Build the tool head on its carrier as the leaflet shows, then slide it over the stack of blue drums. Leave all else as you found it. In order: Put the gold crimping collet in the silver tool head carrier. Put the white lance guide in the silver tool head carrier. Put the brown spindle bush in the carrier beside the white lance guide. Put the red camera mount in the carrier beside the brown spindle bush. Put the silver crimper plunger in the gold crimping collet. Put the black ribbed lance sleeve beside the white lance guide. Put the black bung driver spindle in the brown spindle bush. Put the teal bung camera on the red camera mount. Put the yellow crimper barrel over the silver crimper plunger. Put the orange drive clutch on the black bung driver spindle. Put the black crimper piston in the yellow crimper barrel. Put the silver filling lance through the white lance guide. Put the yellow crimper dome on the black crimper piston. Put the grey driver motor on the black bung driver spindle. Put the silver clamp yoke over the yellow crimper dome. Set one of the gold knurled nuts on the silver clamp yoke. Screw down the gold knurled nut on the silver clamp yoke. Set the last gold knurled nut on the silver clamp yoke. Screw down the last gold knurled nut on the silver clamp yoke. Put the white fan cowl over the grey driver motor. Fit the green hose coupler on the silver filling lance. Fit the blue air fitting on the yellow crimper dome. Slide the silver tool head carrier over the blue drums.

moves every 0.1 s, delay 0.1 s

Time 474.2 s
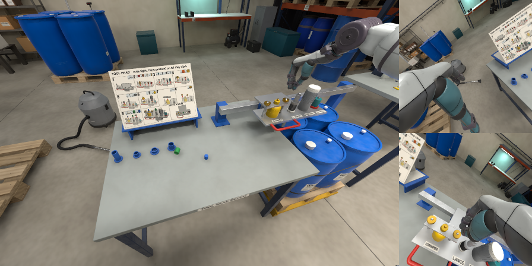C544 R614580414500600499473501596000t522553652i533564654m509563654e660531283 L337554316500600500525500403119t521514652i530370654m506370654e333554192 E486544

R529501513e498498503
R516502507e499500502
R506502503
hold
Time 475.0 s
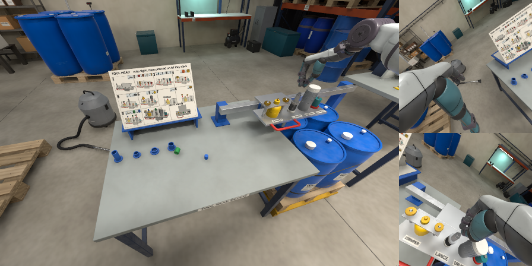C544 R627580420501600500473500596000t522553652i533564654m509563654e659530285 L337554316500600500525500403119t521514652i530370654m506370654e333554192 E486544

Rt501511496i499496499m500495497
Rt500497501i500511503m499490490
Rt500477505i498532505m498484471
Rt497451503i492554501m498487453
Rt497449500i492544498m500498454
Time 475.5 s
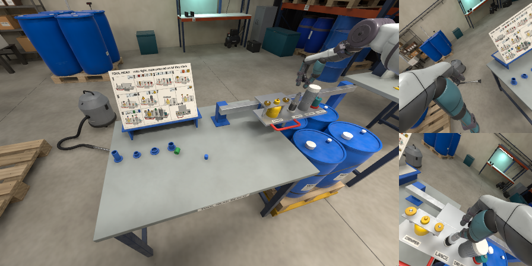C544 R627580420501600500473500596022t521530657i531598659m506548622e659530285 L337554316500600500525500403119t521514652i530370654m506370654e333554192 E486544

Rt501460496i494528495m502505474
Rt502476495i495515495
Rt501487497i496508497m501502496
Rm500502496
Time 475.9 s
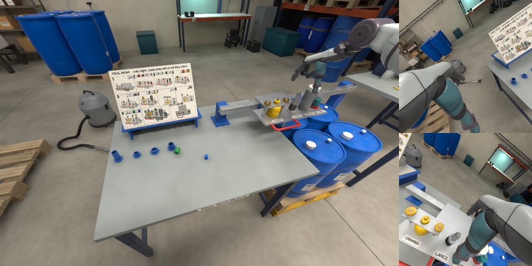C544 R627580420501600500473500596082t522488652i523628653m508553596e659530285 L337554316500600500525500403119t521514652i530370654m506370654e333554192 E486544

hold
hold
R492500498500501500500t500502501i499492502
R483500495t500505502i499488502
